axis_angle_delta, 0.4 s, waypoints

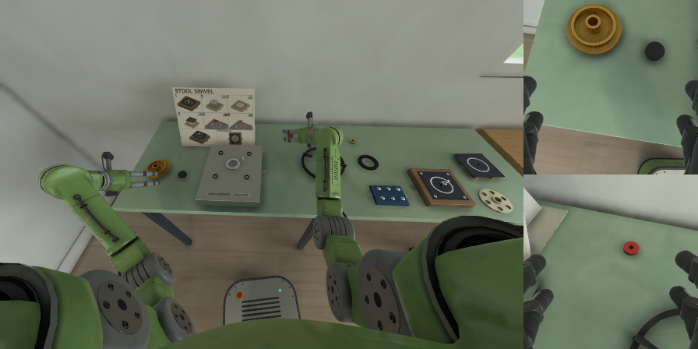R 733 -242 168, 81 14 -57, 17 -98 0, 115, tips 18 -65 147, 18 65 147, -18 65 147, -18 -65 147. L 527 436 169, 57 0 -82, 0 -100 0, 126, tips 18 74 147, 18 -74 147, -18 -74 147, -18 74 147. Base. Camera 106 -7 726, 58 -6 -81, -10 -100 0

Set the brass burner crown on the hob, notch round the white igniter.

right position: 0.0 0.0 0.0; gripper: 11.5; index: 0.0 0.0 0.0; middle: 0.0 0.0 0.0; ring: 0.0 0.0 0.0
left position: 13.2 2.1 -7.8; rotation: 0.02 -0.01 1.00 24.3; thumb: 0.0 -0.1 0.0; index: 0.0 0.1 0.0; middle: 0.0 0.1 0.0; ring: 0.0 -0.1 0.0
